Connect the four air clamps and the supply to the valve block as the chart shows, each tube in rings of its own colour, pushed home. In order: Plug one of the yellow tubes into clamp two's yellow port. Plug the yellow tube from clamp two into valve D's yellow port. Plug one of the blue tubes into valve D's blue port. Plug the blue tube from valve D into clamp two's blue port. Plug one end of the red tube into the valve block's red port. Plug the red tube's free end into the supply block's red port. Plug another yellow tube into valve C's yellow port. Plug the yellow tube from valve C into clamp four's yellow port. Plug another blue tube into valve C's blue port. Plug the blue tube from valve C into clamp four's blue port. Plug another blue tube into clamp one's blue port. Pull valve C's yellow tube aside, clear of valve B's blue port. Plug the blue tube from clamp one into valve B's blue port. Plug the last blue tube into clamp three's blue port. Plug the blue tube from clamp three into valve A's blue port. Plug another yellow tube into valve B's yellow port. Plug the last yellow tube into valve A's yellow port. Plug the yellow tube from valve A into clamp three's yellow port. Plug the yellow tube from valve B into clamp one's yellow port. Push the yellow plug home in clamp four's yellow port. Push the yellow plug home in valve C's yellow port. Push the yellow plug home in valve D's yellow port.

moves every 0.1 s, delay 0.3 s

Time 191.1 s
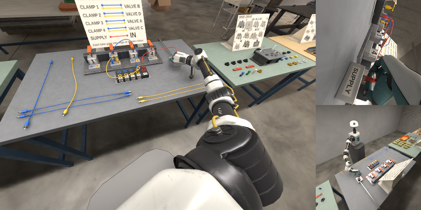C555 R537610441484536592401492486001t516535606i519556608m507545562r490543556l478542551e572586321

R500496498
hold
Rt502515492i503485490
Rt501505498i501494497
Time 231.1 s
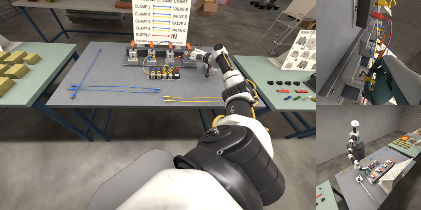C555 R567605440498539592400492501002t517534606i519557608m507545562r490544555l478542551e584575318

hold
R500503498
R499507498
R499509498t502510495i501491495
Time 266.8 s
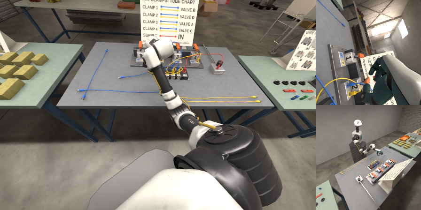C555 R494583408516577562434461565013t518527606i518567608m506543574r490540566l479539560e533610313

R455523489479503518500
R465529491477505517500
R475533492477507516500
R482535493478508515500
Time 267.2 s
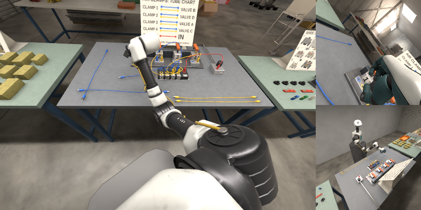C555 R469587403490591540446461575013t518527606i518567608m506543574r490540566l479539560e514606313

R487533493479508515500
R490528494481507514500
R494524494484507512500
R497520495486507510500
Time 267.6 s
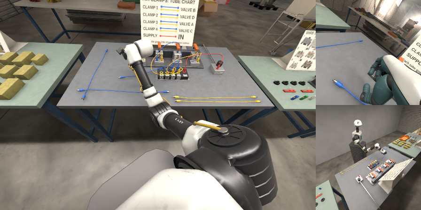C555 R458602399471595510462479590013t518527606i518567608m506543574r490540566l479539560e510606312

R500516497489506508500
R502512498491504507500
R502507498495502504500
hold
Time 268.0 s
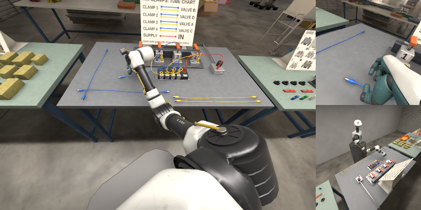C555 R456612397455589492473495596013t518527606i518567608m506543574r490540566l479539560e513608311

hold
R499497499500500500500
hold
R498498498
R491501496500499500500
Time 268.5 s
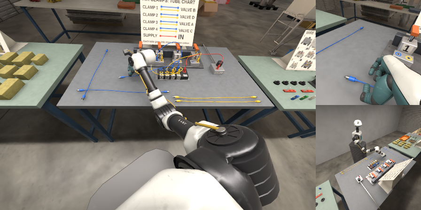C555 R456615396451586488476500597013t518527606i518567608m506543574r490540566l479539560e516609311

R481504495500498500500
R475508494500497500500
R474511494500497500500
R481515494
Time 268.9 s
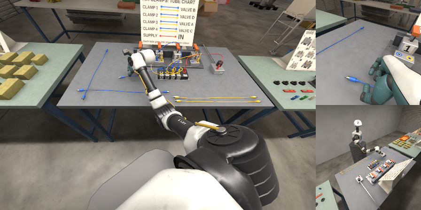C555 R454615396451586487476500597013t518527606i518567608m506543574r490540566l479539560e514608311

R489516496501499500500t500504500i500495500
R497514498
R499510498
R500505498t500502500i501495500
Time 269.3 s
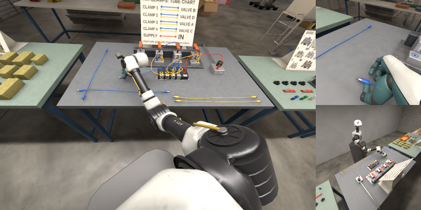C555 R445620394451586485472501596013t518527606i518567608m506543574r490540566l479539560e508608309

Rt500502500i501495500
hold
Rt499503500i500495500
Rt500502499i500497499
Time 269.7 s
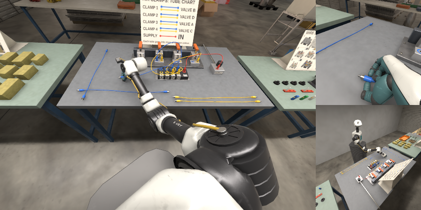C555 R444625394451586486471500596006t518531606i518562607m506543574r490540566l479539560e508609308

Rt501511495i502490494m500500497r500500497l500500498
Rt502518490i504483489l501500497
Rt502519489i504482488m500500497r500500497
Rt502519490m500500497r500500497l501501497
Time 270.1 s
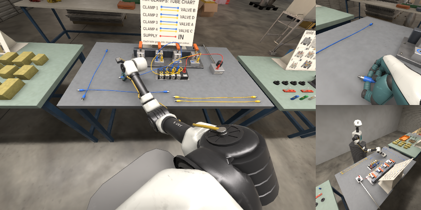C555 R444625394451586486471499596003t518532606i518557608m506543574r490540566l479539560e508609308

R500500499i504483489m500500497r500500497
R500496499m500500497r500500497l500500498
R502488500500500499500m500500497r500500497l500500498
R505477502502499499500t502517490i504483489m500500497l500500498
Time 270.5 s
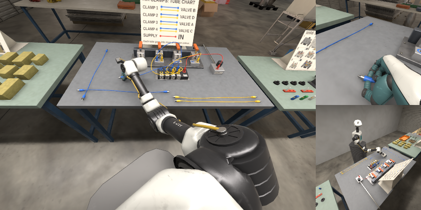C555 R444625394451586486471500596001t518534605i519556607m507543570r490540562l479540556e508609308

R508466503504497498500t501513493i503487493m500500497r500501497l500501498
R513459505507495496500t501508496i502491496m500500497l500501498
R519451509512493493500l500501498
R527449512515492490500m500501498r500501499
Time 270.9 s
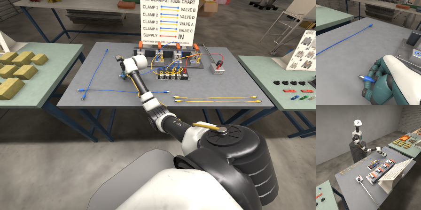C555 R445621394452587486471499596000t518535606i519556607m507544566r490540559l479540554e508608309

R536450515518491487500l500501499
R542456516518492486500
R548461517518493485500m500501500r499501499
R552468517516495485500
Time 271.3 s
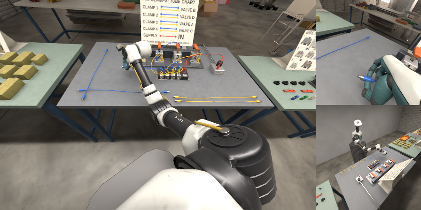C555 R453603399461592497462488592001t518534606i520557608m507544563r490541557l478541551e510603315

R555474516514497485500
R557480515513498484500
R559485514511499483500
R560490512510499483500
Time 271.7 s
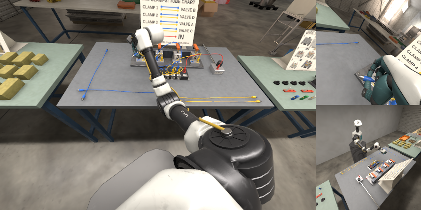C555 R474588407481596518449475582002t518534606i520557608m507545563r490542556l478542551e519598322

R561493511509500483500
R561497510508500482500
R561498511508500481500
R561501512508500480500
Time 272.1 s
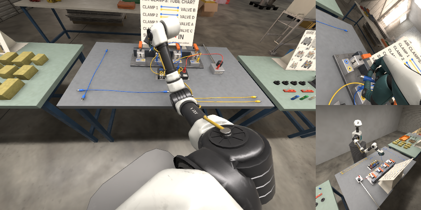C555 R499582414503594534442474577002t518534606i520557608m507545563r490542556l478542551e535595326

R560503513508499480500
R560507516508498480500
R558510519509497480500
R555515522511496480500t501509496i501490494r500501500
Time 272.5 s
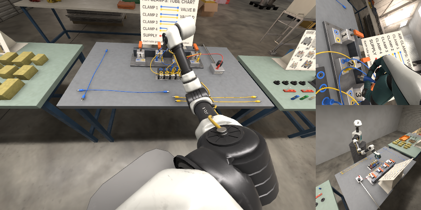C555 R525581420527585544436482574002t518534606i520557608m507545563r490542556l478542551e553593325

R551519524512494482500t501511494i501488492
R545521522512492484500t502513493i502486491
R539521518511492486500t502515492i501485490
R532521513510493488500t502517490i501483488
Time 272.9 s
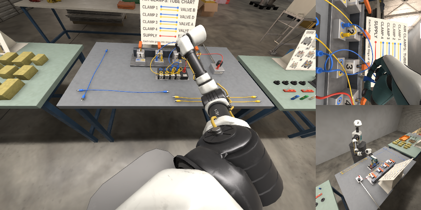C555 R550586429548568556429492570002t518534606i520557608m507545563r490542556l478542551e570589320

R525521509508495491500t502517491i503484489
R519519505506496493500t502512494i503488493m500500499r500501499
R511517502504497496500t501508496i501492495
R506513500503498498500i502492495
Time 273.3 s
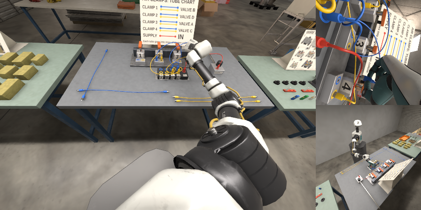C555 R567595438553548570421498561002t518534606i519556608m507545563r490543556l478542551e579588315

R502506498
hold
Rt500509495i501490495
hold
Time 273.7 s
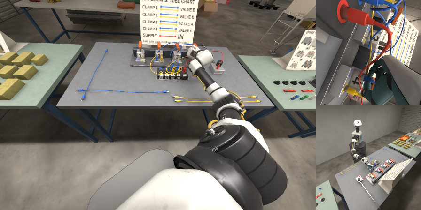C555 R573602441553539575418500557002t518534606i519557608m507545562r490544555l478542551e580590313

hold
hold
R500497498
hold
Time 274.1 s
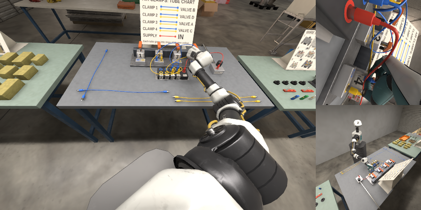C555 R573603441552539576418500557002t518534606i518557608m507545562r490544555l478542551e581590313

hold
hold
R500499498499500502500
R500500498498500504500
R500501498499500505500
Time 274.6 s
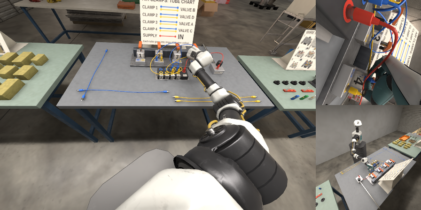C555 R573603441552539576418500557002t518534606i518557608m507545562r490544555l478542551e581590313

R500502498499500504500
R500504497
R500505498
R500506498
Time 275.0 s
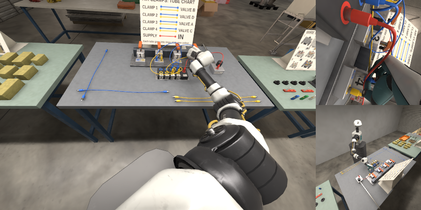C555 R573604441550543575418496557002t518534606i518557608m507545562r490544555l478542551e581589313

R499506498
R499507498
R500509498t501510495i502489494m500500501r500499500
R501510498t502512494i503487493
